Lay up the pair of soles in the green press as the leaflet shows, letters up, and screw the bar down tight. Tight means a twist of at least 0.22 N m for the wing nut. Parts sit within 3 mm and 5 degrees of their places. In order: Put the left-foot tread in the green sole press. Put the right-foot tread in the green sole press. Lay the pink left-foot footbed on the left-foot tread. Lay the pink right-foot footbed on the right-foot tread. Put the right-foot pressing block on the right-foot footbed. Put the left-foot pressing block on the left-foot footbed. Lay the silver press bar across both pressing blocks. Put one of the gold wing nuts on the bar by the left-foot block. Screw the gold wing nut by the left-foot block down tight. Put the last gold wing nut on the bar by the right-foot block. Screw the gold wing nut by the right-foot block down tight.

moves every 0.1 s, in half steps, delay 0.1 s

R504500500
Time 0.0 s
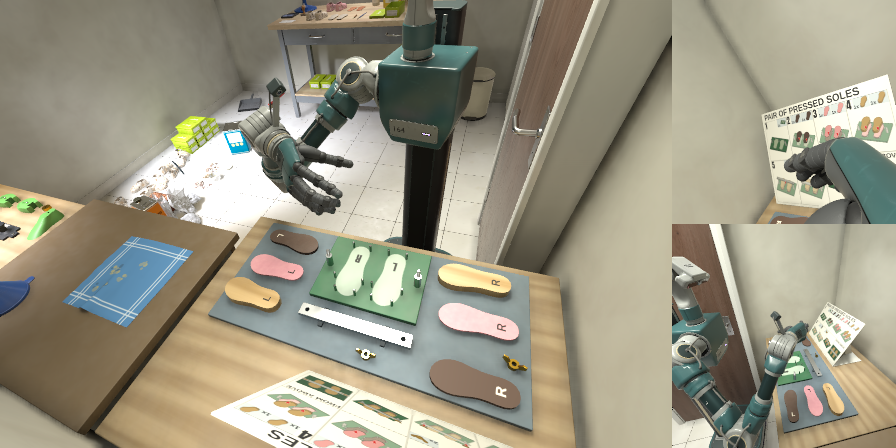C545 R491582366591535477481487403096t515488623i521606624m504606625r487607622l472604602e443635452

R504498500
R508492503500498496500
R517482504501496491500e493492500
R526472505502494482500e488486500
R532460509505490474500e484480499
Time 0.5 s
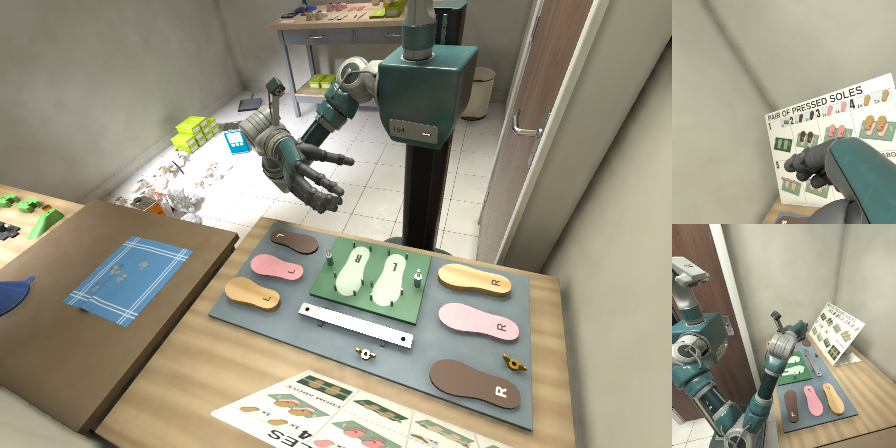C545 R493580366593531479482488402096t515488623i521606624m504606625r487607622l472604602e442634452

R538450510507488467500e485478497
R542440513512484460500e481470497
R544434516516482453500e478466498
R543426518523480446500e475462498
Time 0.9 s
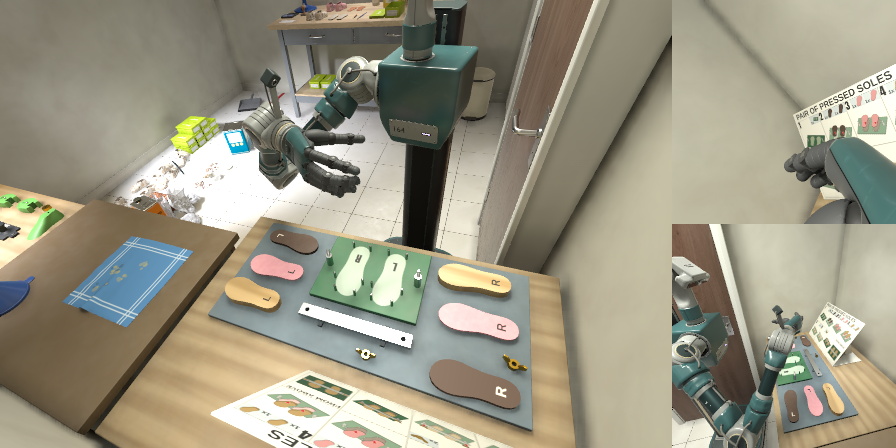C545 R501569369599508490490498401096t515488623i521606624m504606625r487607622l472604602e438628451

R539422518530478438500e474458500
R532418513539476432500e473452502
R520420506546476428500e472450503
R507422497554476423500e472448506
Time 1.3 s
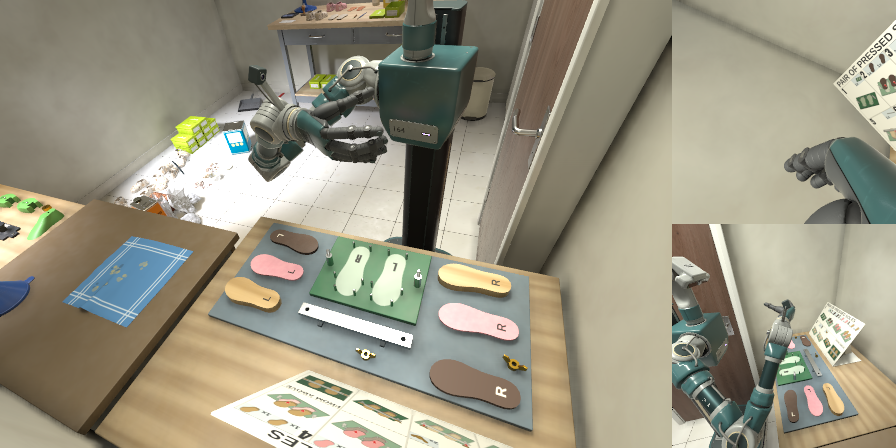C545 R508551373594465502510522403096t515488623i521606624m504606625r487607622l472604602e432618451

R491430485563476417500e472444510
R475440469571478412500e472440513
R456458453577482407500e475442517
R439478439583488401500
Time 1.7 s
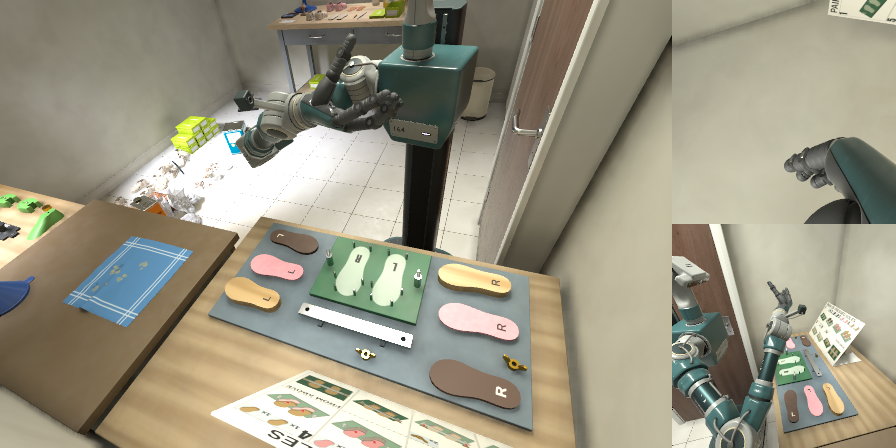C545 R503536368559420487546546424096t515488623i521606624m504606625r487607622l472604602e427606453

R427498432586490396500
R427512439582490391500
R439524451575488387500
R456538462570488383500e496476500
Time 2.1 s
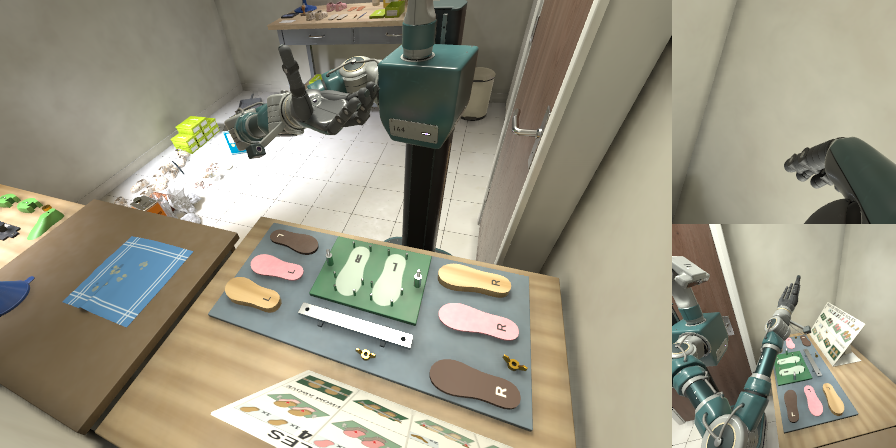C545 R486536353498420439583532455096t515488623i521606624m504606625r487607622l472604602e424596456

R468554468567490384500e499476494
R475568477566494386500e496476500
R483584486566500390500e498474499
R487598499566506393500e494476506
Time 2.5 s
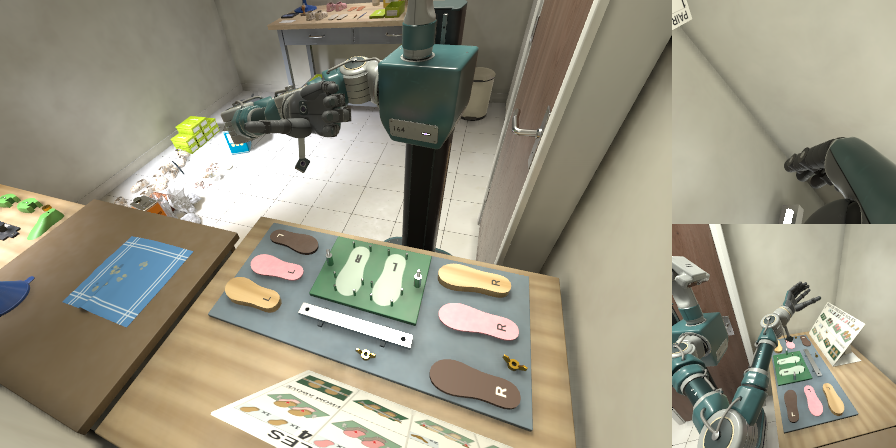C545 R477550346458478412590478463096t515488623i521606624m504606625r487607622l472604602e423591455

R488604511566514397500e494474510
R489610524564522403500e495472511
R494604539561528413500e497468512
R498604551558532421500
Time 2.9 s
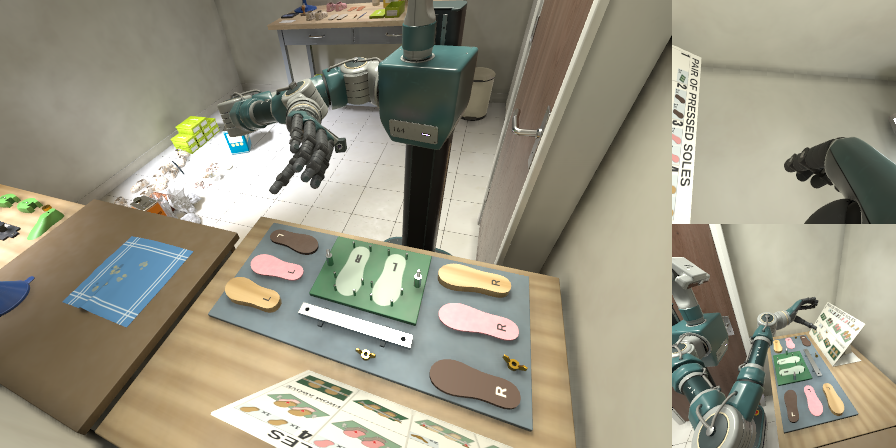C545 R474574349458548423555446436096t515488623i521606624m504606625r487607622l472604602e423585456

R498596558555538429500
R501586562552540438500
R503574566548542448500
R503562566543540456500
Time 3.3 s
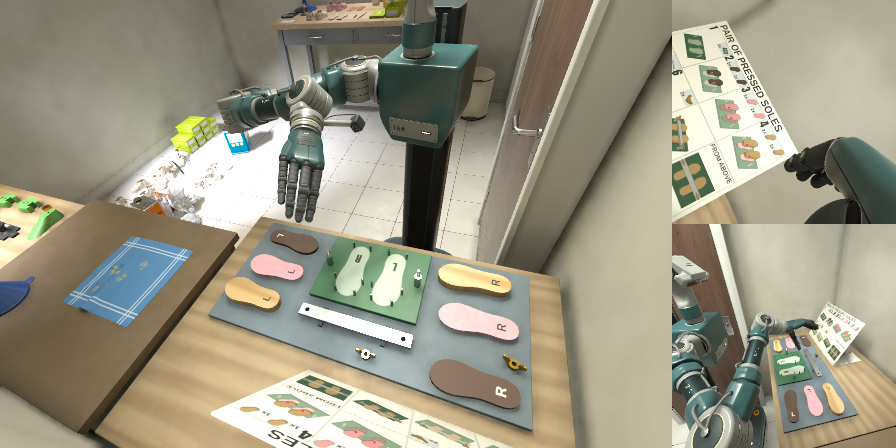C545 R473595362477588458510459409096t515488623i521606624m504606625r487607622l472604602e422587457

R502552563537538464500
R502544560534536472500
R503534554530532479500
R502524544524526485500
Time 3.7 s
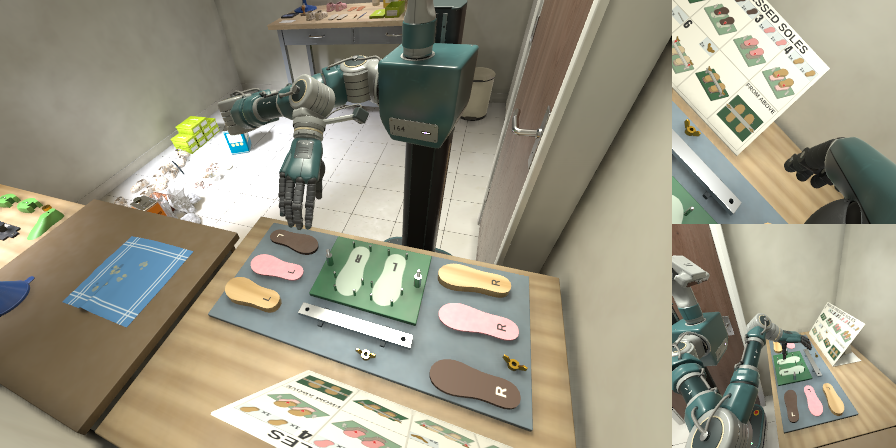C545 R474606376493599487478485404096t515488623i521606624m504606625r487607622l472604602e422588458

R502518534519520489500
R502512527514516493500
R503506518508510495500
hold
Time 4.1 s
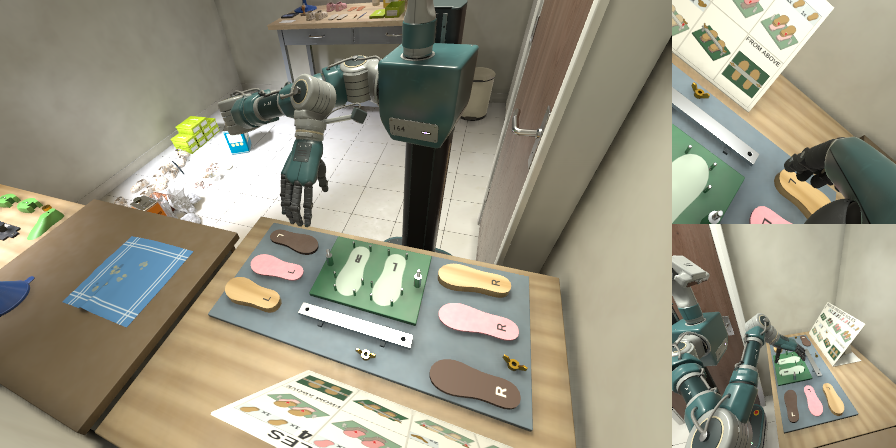C545 R474610383500600499464499407096t515488623i521606624m504606625r487607622l472604602e422588458

hold
R503500499
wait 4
R506498502
hold
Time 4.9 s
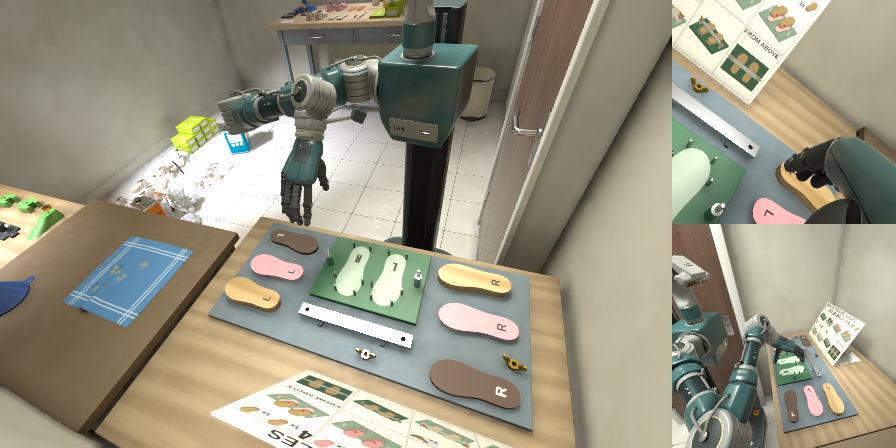C545 R474610384500600500463500407096t515488623i521606624m504606625r487607622l472604602e422588458

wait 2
R502500501
R499500502 B500500501
R499500502502502501500 B499500503
R496498502 B498500505
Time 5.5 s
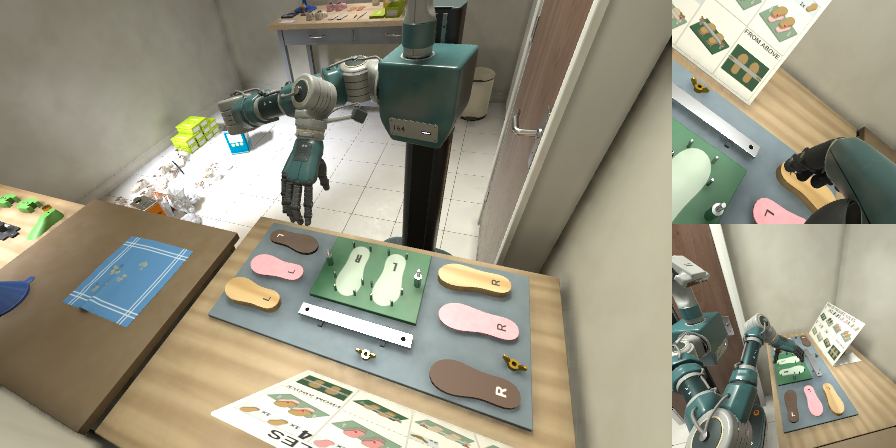C545 R474610384500600500463500407096t515488623i521606624m504606625r487607622l472604602e422588458

R493498503500504500500 B497500507
R490498505 B497500508
R488500507500504500500 B497499510
R487500506500504500500 B496499512
